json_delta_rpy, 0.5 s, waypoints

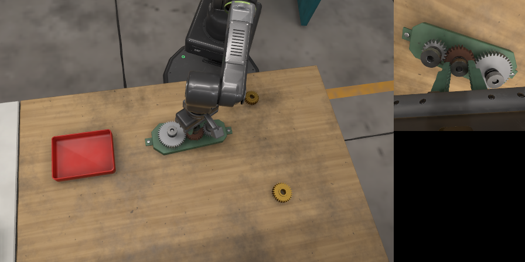R 590 30 70, 0 0 -100, 81 -59 0, 29. Base. Camera 952 85 929, -38 -5 -92, -29 96 7

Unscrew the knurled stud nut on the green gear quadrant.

{"arm": {"position": {"x": -0.6, "y": 0.4, "z": 0.4}, "rotation": {"roll": 0.4, "pitch": 0.4, "yaw": 60.9}, "grip": 0.00}, "base": {"forward": 0.0, "left": -0.2, "turn_left": 0.0}}
